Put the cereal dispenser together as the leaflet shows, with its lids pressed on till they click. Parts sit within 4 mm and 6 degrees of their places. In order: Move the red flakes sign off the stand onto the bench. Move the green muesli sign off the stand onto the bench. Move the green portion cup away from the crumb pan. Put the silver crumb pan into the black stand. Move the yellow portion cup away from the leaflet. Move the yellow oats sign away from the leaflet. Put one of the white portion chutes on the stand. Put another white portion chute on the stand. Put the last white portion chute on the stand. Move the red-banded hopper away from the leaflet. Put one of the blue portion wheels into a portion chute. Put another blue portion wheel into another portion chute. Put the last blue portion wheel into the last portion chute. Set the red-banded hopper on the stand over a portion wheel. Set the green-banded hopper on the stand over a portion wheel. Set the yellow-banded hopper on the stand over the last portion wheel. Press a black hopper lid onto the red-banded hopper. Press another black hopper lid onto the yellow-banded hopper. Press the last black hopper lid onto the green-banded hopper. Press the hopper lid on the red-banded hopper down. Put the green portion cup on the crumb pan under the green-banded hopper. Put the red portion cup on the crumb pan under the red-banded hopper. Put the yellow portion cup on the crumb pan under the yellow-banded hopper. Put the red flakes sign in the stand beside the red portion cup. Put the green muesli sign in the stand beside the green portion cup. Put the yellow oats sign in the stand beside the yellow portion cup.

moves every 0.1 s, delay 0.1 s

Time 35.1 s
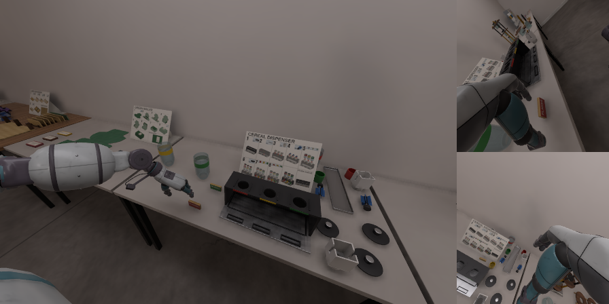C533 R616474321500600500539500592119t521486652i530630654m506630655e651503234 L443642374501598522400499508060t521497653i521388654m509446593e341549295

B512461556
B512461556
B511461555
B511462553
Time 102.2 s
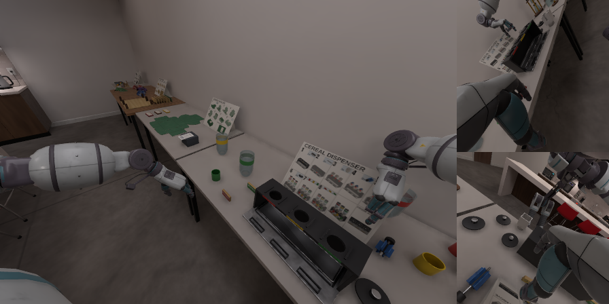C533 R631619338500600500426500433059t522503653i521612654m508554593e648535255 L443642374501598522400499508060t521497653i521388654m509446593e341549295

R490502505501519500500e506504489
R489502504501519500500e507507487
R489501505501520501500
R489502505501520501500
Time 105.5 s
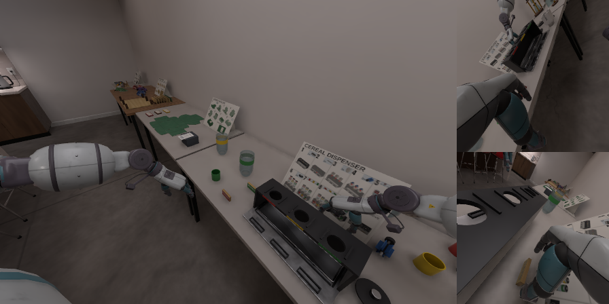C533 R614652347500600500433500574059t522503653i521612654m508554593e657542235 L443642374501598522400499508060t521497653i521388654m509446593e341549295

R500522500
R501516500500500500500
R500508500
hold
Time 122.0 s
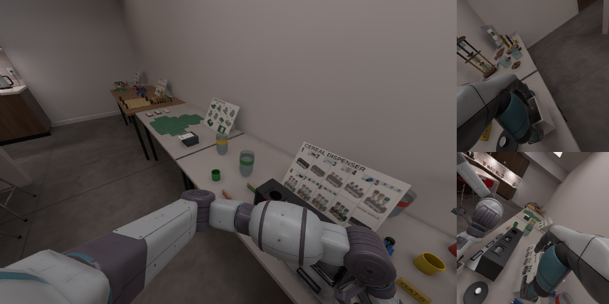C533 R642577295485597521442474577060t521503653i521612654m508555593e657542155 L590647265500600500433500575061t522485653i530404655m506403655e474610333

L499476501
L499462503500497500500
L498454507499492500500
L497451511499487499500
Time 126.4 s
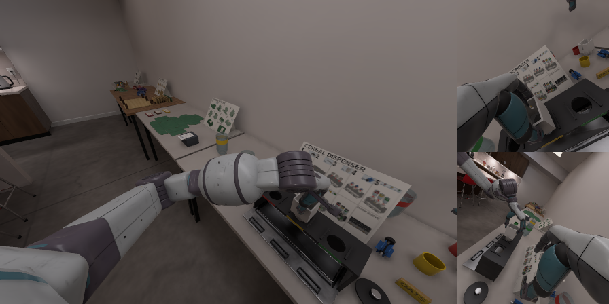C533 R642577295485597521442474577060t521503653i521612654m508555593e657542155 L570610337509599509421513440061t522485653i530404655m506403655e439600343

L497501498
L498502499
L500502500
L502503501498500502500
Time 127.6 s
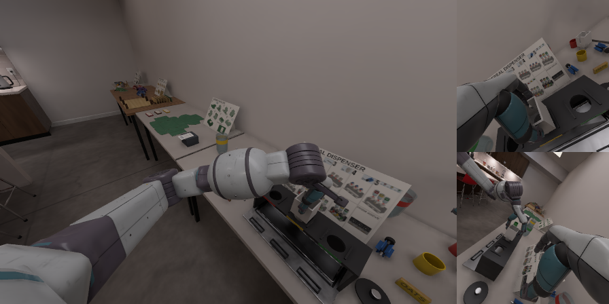C533 R642577295485597521442474577060t521503653i521612654m508555593e657542155 L572612338500600503420501440061t522485653i530404655m506403655e445598344

L502504501499500501500e502497501
L503508503498500503500
L503509502
L501507501
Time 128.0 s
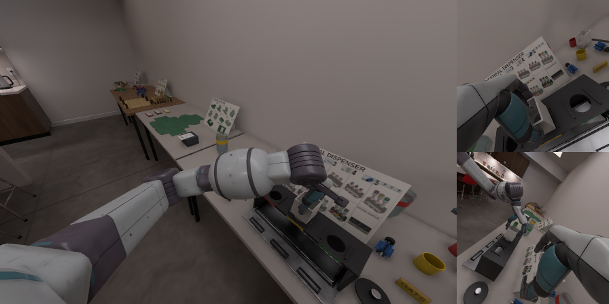C533 R642577296485597521442474577060t521503653i521612654m508555593e657542156 L572613339498600501420499440061t522485653i530404655m506403655e446597344

L500505500
L499504500
L500505500
L500504500
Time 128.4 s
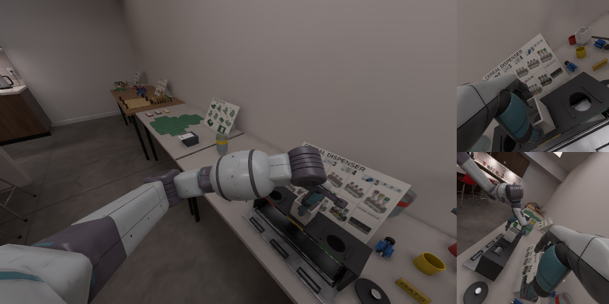C533 R642577296485597521442474577060t521503653i521612654m508555593e657542156 L573616339497600501420498440061t522485653i530404655m506403655e446598344

hold
L500501500
L500500500
hold
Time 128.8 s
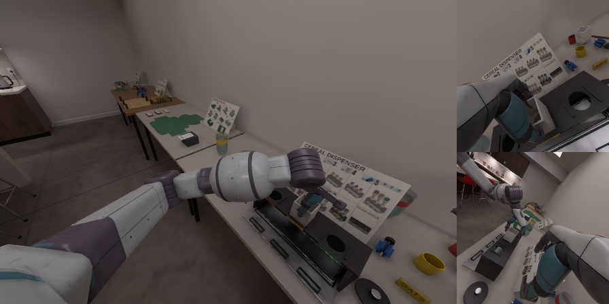C533 R642577295485597521442474577060t521503653i521612654m508555593e656542155 L573617339497600501420498440061t522485653i530404655m506403655e446599344

Lt501484499i499509499m500506499
Lt500495500i500503500m500502500
Lt500501500i500499500m500499500
hold
Li500499500m500499500
Lt500501500i500499500m500499500
Lt500502500i500497500m500497500
Lt500506500i500492500m500492500
Lt500508500i500490500m500490500
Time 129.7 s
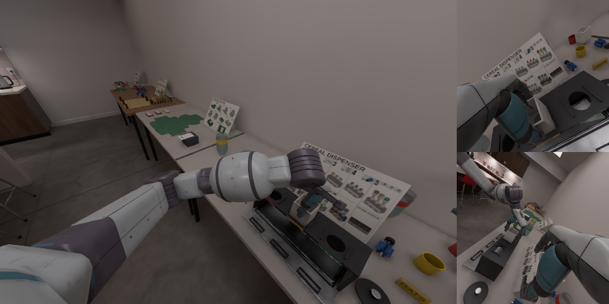C533 R642577296485597521442474577060t521503653i521612654m508555593e657542155 L573617339497600501420498440068t522488653i530401655m506400655e446599344

Li500490500m500490500
Lt500503500
hold
hold
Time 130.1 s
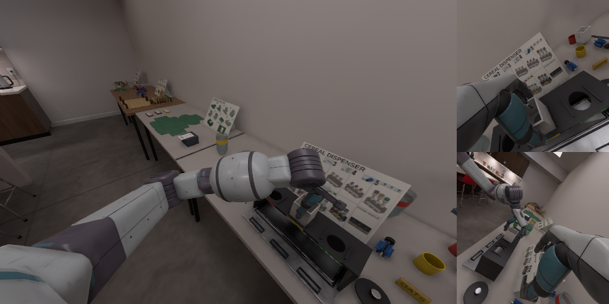C533 R642577296485597521442474577060t521503653i521612654m508555593e657542155 L573617339497600501420498440085t522495654i530390655m506390655e446599344

Lt500499500
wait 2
L500489500
L500475500
L500459500500501500500
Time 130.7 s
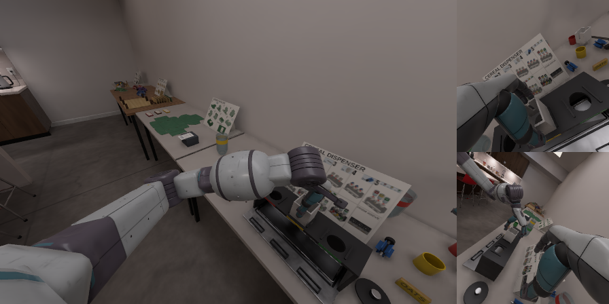C533 R642577295485597521442474577060t521503653i521612654m508555593e657542155 L573614339497600501420498440085t522495653i530389655m506389655e446598344

L500452499500504500500e510473513
L500445499500510500500
L500445499500515501500
L500447500499519501500
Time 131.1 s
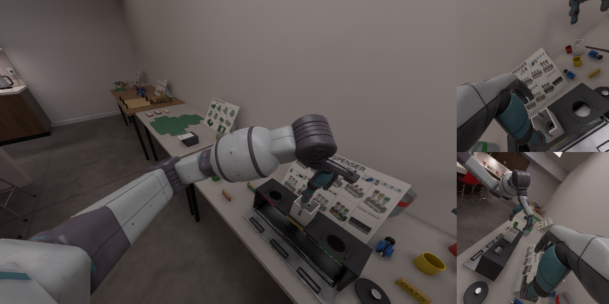C533 R642577295485597521442474577060t521503653i521612654m508555593e656542155 L572593339498600502415499448085t522495653i530389655m506389655e450588349

L500450500499519500500
L500454500499517500500
L500459500500514500500
L500469500500510500500
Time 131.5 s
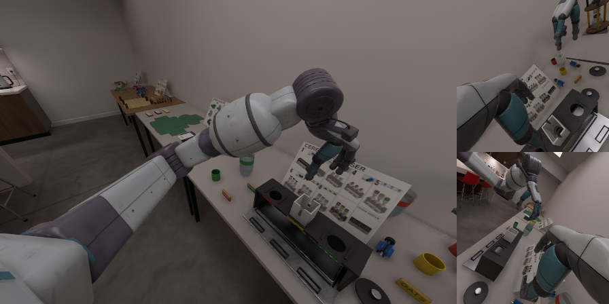C533 R642577295485597521442474577060t521503653i521612654m508555593e657542155 L573573339498600502404498472085t522495653i530389655m506389655e453576353

L500478500499506500500
L500489501
L500495501
L500500500500500500500
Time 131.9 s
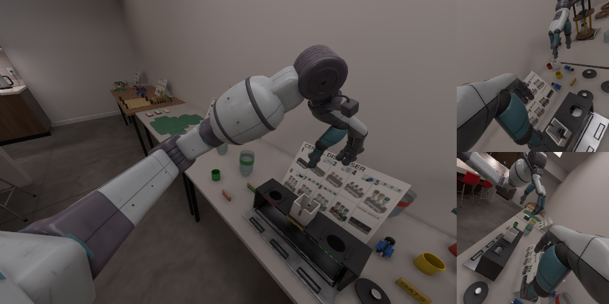C533 R642577295485597521442474577060t521503653i521612654m508555593e657542155 L573565339498600502402498479085t522495653i530389655m506389655e455571354

hold
B500500499
B503497493
B507491482
B512483468
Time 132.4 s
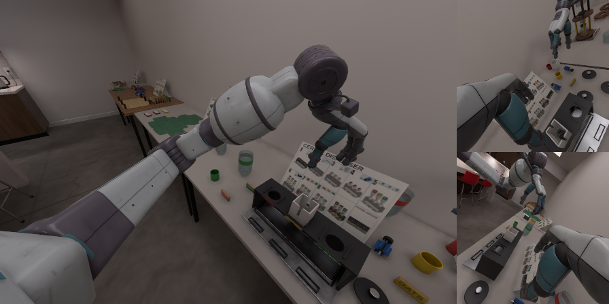C533 R643576295485597521442474577060t521503653i521612654m508555593e657542156 L573564339498600502402499479085t522495653i530389655m506389655e454571354

B517476456
L506501499 B521471445
B524467437
B525464432
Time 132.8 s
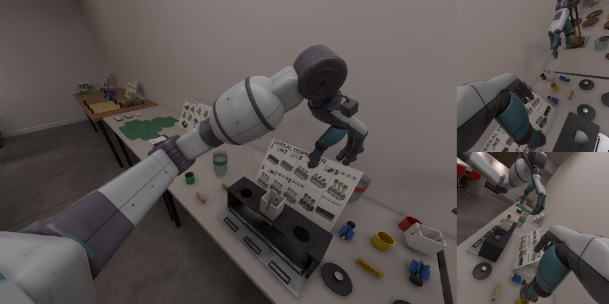C533 R642577295485597521442474577059t521503653i521612654m508555593e656542159 L573565339498600502402498479085t522495653i530389655m506389655e449571352

B526463430
B526463431
B524465434
B522468439
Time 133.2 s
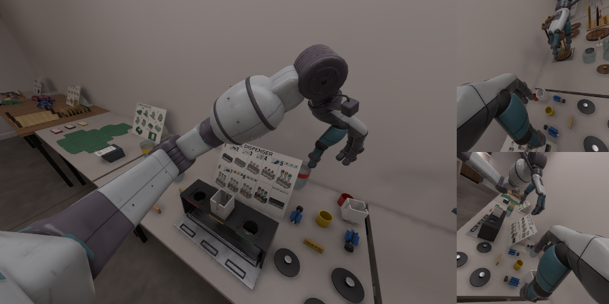C533 R642577295485597521442474577059t521503653i521612654m508555593e655542159 L573565339498600502402498479085t522495653i530389655m506389655e449571352

B519473447
B516479458
B511485471
B506492485
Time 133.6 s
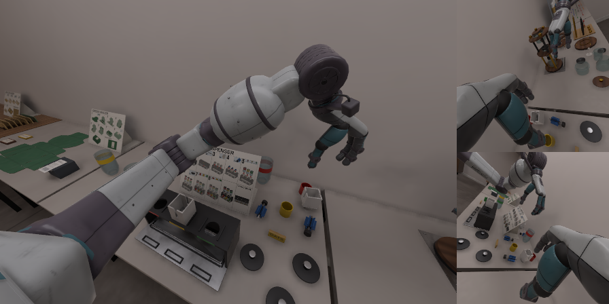C533 R642577295484596521442474577059t521503653i521612654m508555593e655542155 L572565339497600502402497479085t522495653i530389655m506389655e454571354

hold
hold
hold
hold
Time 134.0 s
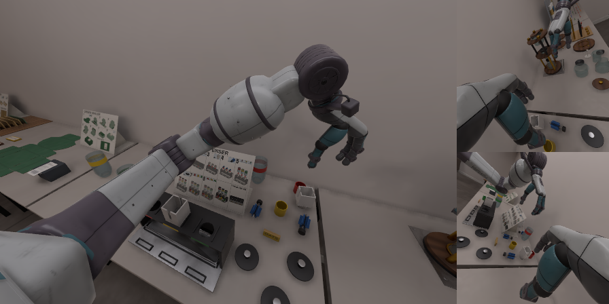C533 R642576295485597521442474577059t521503653i521612654m508555593e657542155 L573564339498600502402498479085t522495653i530389655m506389655e456571354

hold
hold
hold
hold
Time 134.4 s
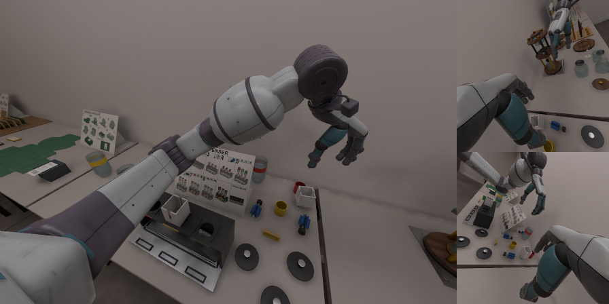C533 R642577295485597521442474577059t521503653i521612654m508555593e656542155 L572565339498600502402498479085t522495653i530389655m506389655e455571354

hold
L493504508500498500500
L486510518500495500500
L477515529499491501500
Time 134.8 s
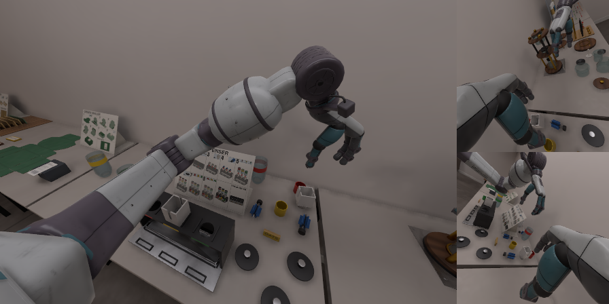C533 R642577295485597521442474577059t521503653i521612654m508555593e656542156 L571566341498600502403498477085t522495653i530389655m506389655e454571354

L471516536499487501500
L467516540499485501500
L466514541500483502500
L467511541500482502500
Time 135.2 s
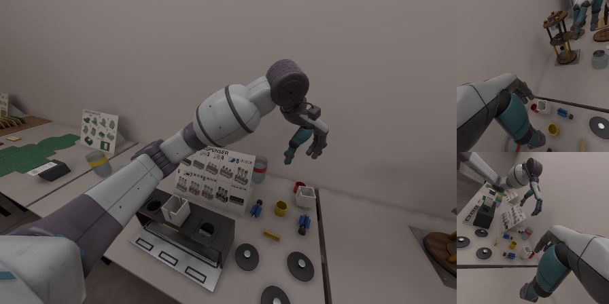C533 R642577295485597521442474577059t521503653i521612654m508555593e657542155 L558572356496600500409496459085t522495653i530389655m506389655e441575353

L469509540499481501500
L470508538499481501500
L470507537499481502500
L471507536499481502500e481495498
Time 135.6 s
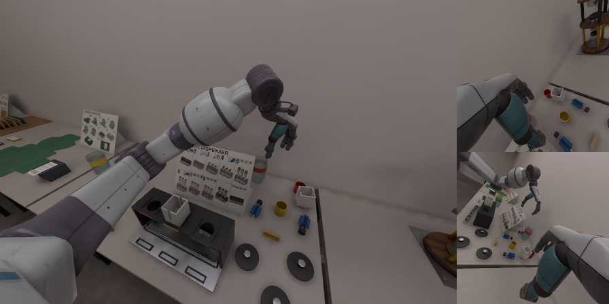C533 R642577295485597521442474577059t521503653i521612654m508555593e657542155 L543577375494600496426493433085t522495653i530389655m506389655e427576351

L473506535499481501500e483495498
L473505534500481501500e485496498
L474506533499481502500e488497498
L474506532499481502500
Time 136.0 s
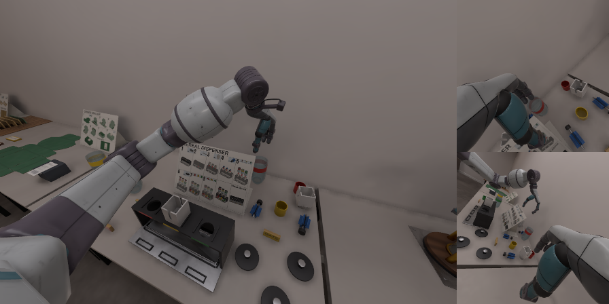C533 R642577295485597521442474577059t521503653i521612654m508555593e657542155 L533579387495600493445491417085t522495653i530389655m506389655e422574351

L474505532499481501500
L474506532499481501500
L474506532499481501500
L474506532499481501500
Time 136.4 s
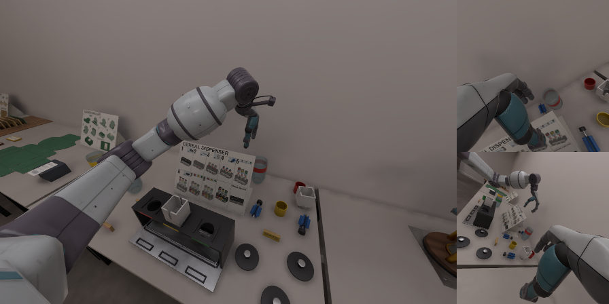C533 R642577296485597521442474577059t521503653i521612654m508555593e657542156 L522582401496599489470488405085t522495653i530389655m506389655e418574350

L474506532499481500500
L474507533499481500500
L474509533499481500500e497497501
L474512532499481500500e498497501
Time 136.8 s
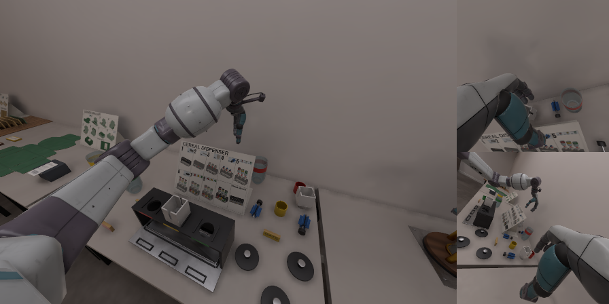C533 R642577295485597521442474577059t521503653i521612654m508555593e657542155 L509585416500599485501485401085t522495653i530389655m506389655e416573350

L474514532499481500500e499499500
L474516532499481500500
L474521532499481500500
L474528532499481500500
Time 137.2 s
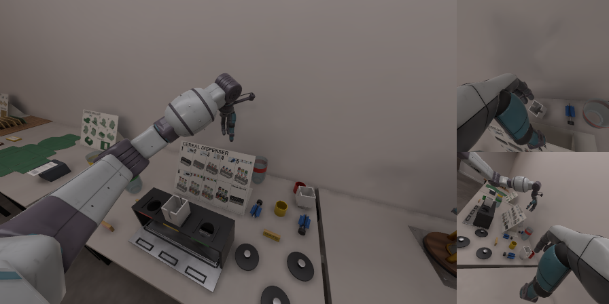C533 R642577295485597521442474577059t521503653i521612654m508555593e657542155 L499591428504598483525483405085t522495653i530389655m506389655e416573350

L475533531499481500500
L478540527499481500500
L481545524500482499500e505512498
L483549522500484499500
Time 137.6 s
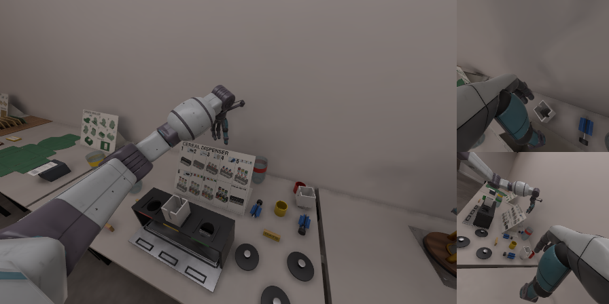C533 R642577295485597521442474577059t521503653i521612654m508555593e657542155 L489605440510598482551480416085t522495653i530389655m506389655e418577349

L484548519500486500500
L489544515500490500500
L493539511501494500500
L497531506501497500500
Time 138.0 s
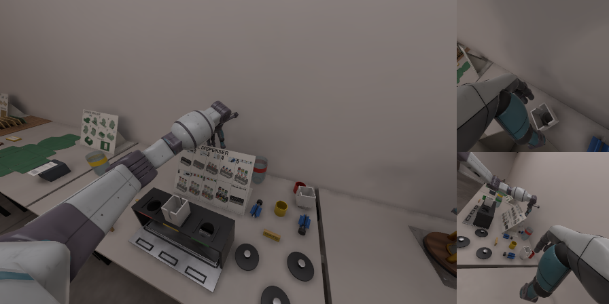C533 R642577295485597521442474577059t521503653i521612654m508555593e657542155 L483626448514598483565478427085t522495653i530389655m506389655e422584348

L499523501
L501512499
hold
hold
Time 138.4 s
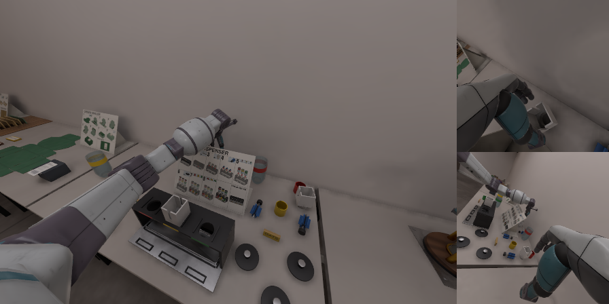C533 R642577295485597521442474577059t521503653i521612654m508555593e657542155 L483633449514598484566479428085t522495653i530389655m506389655e422586347

hold
Le497496501
Le494489503
Le491484504
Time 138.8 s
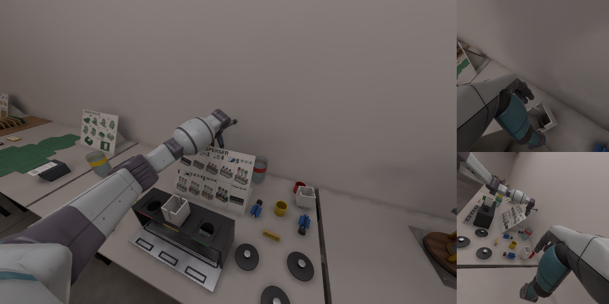C533 R642577295485597521442474577059t521503653i521612654m508555593e656542155 L483633448514598484566479428085t522495653i530389655m506389655e421584347

Le491481505
Le491480505
Le492479505
Le493480504
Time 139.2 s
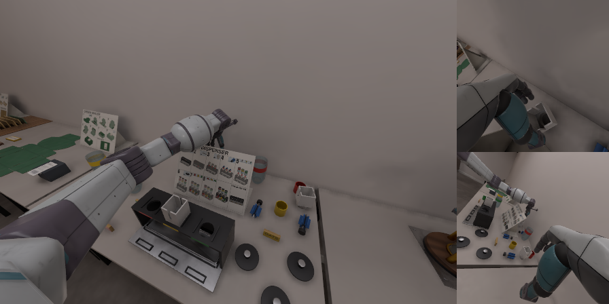C533 R642577295485597521442474577059t521503653i521612654m508555593e657542155 L483632448514598484566479428085t522495653i530389655m506389655e419578349

hold
hold
hold
hold
